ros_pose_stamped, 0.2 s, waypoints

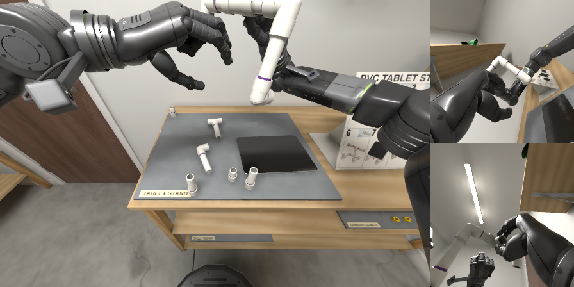R 494 -63 400, -61 76 23, 17 -16 97, 19, tips 15 30 124, 23 62 125, 6 65 125, -11 43 56, -22 42 51. L 442 8 321, 40 -66 -64, -1 69 -72, 51, tips 15 -14 124, 24 -80 125, 7 -80 125, -10 -40 66, -22 -39 60. Base. Head 0 35. Camera 169 0 410, 71 0 -71, 0 -100 0
right_pose: {position: {x: 0.4940, y: -0.0627, z: 0.4003}, orientation: {x: 0.195, y: -0.589, z: -0.736, w: 0.272}}
right_gripper: {position: 0.0187}
right_thumb: {thumb_x: 0.0148, thumb_y: 0.0298, thumb_z: 0.1236}
right_index: {index_x: 0.0233, index_y: 0.0623, index_z: 0.1245}
right_middle: {middle_x: 0.0059, middle_y: 0.0648, middle_z: 0.1249}
right_ring: {ring_x: -0.0105, ring_y: 0.0428, ring_z: 0.0560}
right_little: {little_x: -0.0222, little_y: 0.0422, little_z: 0.0509}
left_pose: {position: {x: 0.4418, y: 0.0085, z: 0.3208}, orientation: {x: -0.086, y: 0.901, z: -0.384, w: 0.184}}
left_gripper: {position: 0.0512}
left_thumb: {thumb_x: 0.0151, thumb_y: -0.0137, thumb_z: 0.1242}
left_index: {index_x: 0.0239, index_y: -0.0797, index_z: 0.1250}
left_middle: {middle_x: 0.0068, middle_y: -0.0800, middle_z: 0.1252}
left_ring: {ring_x: -0.0098, ring_y: -0.0402, ring_z: 0.0657}
left_little: {little_x: -0.0217, little_y: -0.0388, little_z: 0.0600}
base: {forward: 0.0000, left: 0.0000, turn_left: 0.000}
head: {pan: 0.000, tilt: 0.609}

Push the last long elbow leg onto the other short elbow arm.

right_pose: {position: {x: 0.4834, y: -0.0547, z: 0.3941}, orientation: {x: 0.241, y: -0.579, z: -0.752, w: 0.202}}
right_gripper: {position: 0.0039}
right_thumb: {thumb_x: 0.0183, thumb_y: 0.0552, thumb_z: 0.1138}
right_index: {index_x: 0.0214, index_y: 0.0512, index_z: 0.1210}
right_middle: {middle_x: 0.0055, middle_y: 0.0513, middle_z: 0.1194}
right_ring: {ring_x: -0.0107, ring_y: 0.0430, ring_z: 0.0559}
right_little: {little_x: -0.0218, little_y: 0.0422, little_z: 0.0509}
left_pose: {position: {x: 0.4353, y: 0.0317, z: 0.3530}, orientation: {x: -0.063, y: 0.862, z: -0.459, w: 0.207}}
left_gripper: {position: 0.0515}
left_thumb: {thumb_x: 0.0153, thumb_y: -0.0134, thumb_z: 0.1242}
left_index: {index_x: 0.0239, index_y: -0.0799, index_z: 0.1250}
left_ring: {ring_x: -0.0098, ring_y: -0.0404, ring_z: 0.0653}
left_little: {little_x: -0.0215, little_y: -0.0388, little_z: 0.0601}
base: {forward: 0.0001, left: 0.0002, turn_left: 0.000}
head: {pan: -0.002, tilt: 0.611}
